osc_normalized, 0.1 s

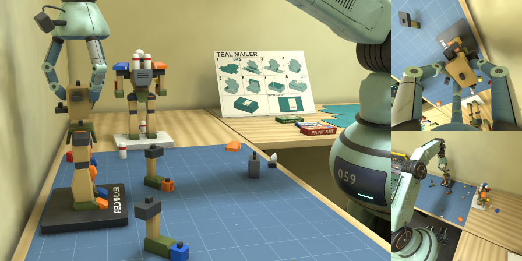R 638 -105 1008, -1 -1 -100, 24 -97 1, 48, tips 0 -31 146, 31 17 147, -26 15 146. Base. Camera 776 585 1099, -45 -86 -23, -89 46 0

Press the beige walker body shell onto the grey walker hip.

[-0.003, 0.002, -0.017, 0.000, 0.000, 0.000, 0.53, 0.000, 0.000, 0.000, 0.000, 0.000, 0.000, 0.000, 0.000, 0.000, 0.000, 0.000, 0.000]
